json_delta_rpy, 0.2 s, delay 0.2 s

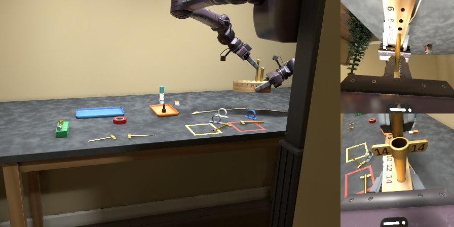R 434 -94 141, 29 80 -53, 94 -34 -1, 50. L 446 -85 247, -25 -70 -67, 94 -34 0, 11. Base. Camera -1085 796 543, 91 -27 -31, -27 -96 2

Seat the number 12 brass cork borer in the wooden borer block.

{"right": {"grip": 0.36}, "left": {"position": {"x": 0.4, "y": -0.2, "z": -0.5}, "grip": 0.00}}
